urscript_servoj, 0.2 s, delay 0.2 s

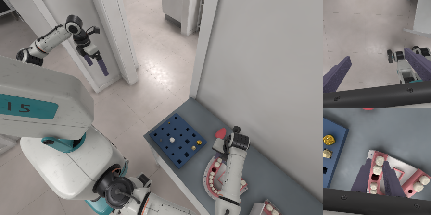R joints 89 75 -87 92 -90 92 11, 440 -467 940, 0 0 -100, 10 -100 0, 28. L joints 124 61 -93 101 112 -113 43, 400 330 1145, 0 0 -100, 0 -100 0, 128. Torso joints 364. Base. Camera 131 -388 1786, 37 35 -86, 62 -78 -5
servoj([1.5491, 1.3172, -1.5134, 1.6138, -1.5703, 1.6059, 0.1988]) # right
rq_move(200) # right
servoj([2.1674, 1.0720, -1.6309, 1.7558, 1.9548, -1.9671, 0.7533]) # left
rq_move(0) # left
set_torso([0.364])
set_base([0.000, 0.000, 0.0000])

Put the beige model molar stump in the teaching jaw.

servoj([1.5519, 1.2965, -1.4928, 1.7206, -1.5652, 1.6297, 0.0277]) # right
rq_move(205) # right
set_base([0.000, 0.000, 0.0001])
